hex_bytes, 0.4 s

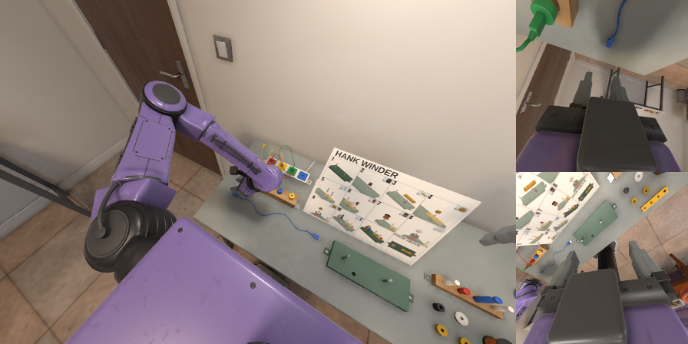R 455 329 33, 0 100 0, 48 0 -88, 94. L -85 605 354, -57 76 32, -39 9 -92, 36. Base. Camera 714, 0 82 57, 100 0 0

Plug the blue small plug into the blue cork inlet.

8008008008008008000008B38119108077BA8629E7800800800
